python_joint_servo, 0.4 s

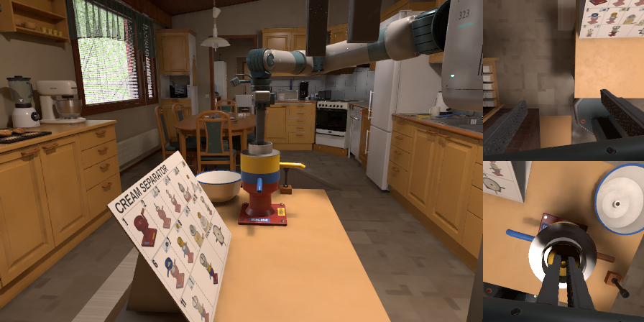R joints 75 60 -80 110 -98 89 -130, 552 -362 261, 0 0 -100, -1 -100 0, 11. L joints 105 54 -84 107 -76 105 -125, 554 320 494, 0 0 -100, 0 -100 0, 128. Torso joints 813. Base. Camera 674 667 449, -6 -97 -24, -100 6 -1
right.servo_j([1.307, 1.052, -1.404, 1.921, -1.716, 1.556, -2.274])
right.gripper.move(0.011)
left.servo_j([1.824, 0.944, -1.458, 1.866, -1.332, 1.828, -2.180])
left.gripper.move(0.128)
torso.move(0.813)
base.move(0.000, 0.000, 0.000)

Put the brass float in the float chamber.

right.servo_j([1.295, 1.049, -1.409, 1.918, -1.728, 1.544, -2.273])
right.gripper.move(0.000)
